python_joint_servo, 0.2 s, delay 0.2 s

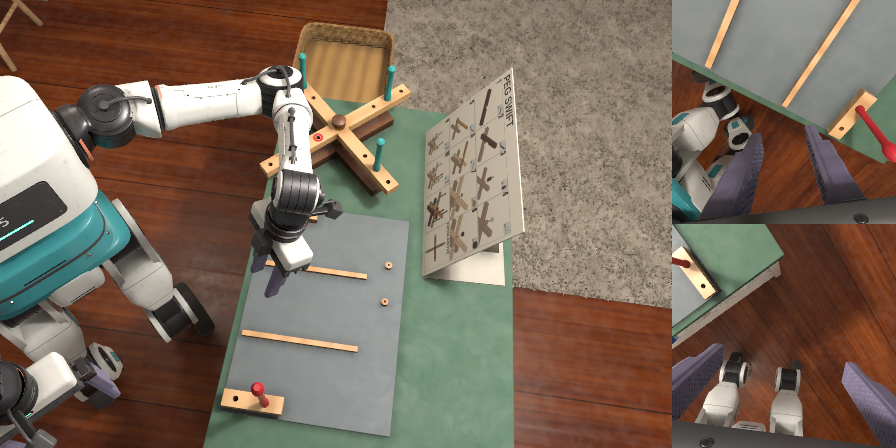R joints 116 21 -92 90 -66 97 -110, 436 -61 328, 0 0 -100, 0 -100 0, 128. L joints 67 70 -50 108 104 -102 -59, 396 308 231, -5 -29 -95, 99 -14 -1, 45. Torso joints 368. Base. Camera 766 149 1172, -35 31 -88, 63 78 2
right.servo_j([2.019, 0.366, -1.604, 1.570, -1.152, 1.697, -1.917])
right.gripper.move(0.128)
left.servo_j([1.174, 1.229, -0.878, 1.884, 1.819, -1.772, -1.034])
left.gripper.move(0.045)
torso.move(0.368)
base.move(0.000, 0.000, 0.000)

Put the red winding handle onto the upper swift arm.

left.servo_j([1.237, 0.950, -0.933, 1.711, 1.674, -1.779, -0.932])
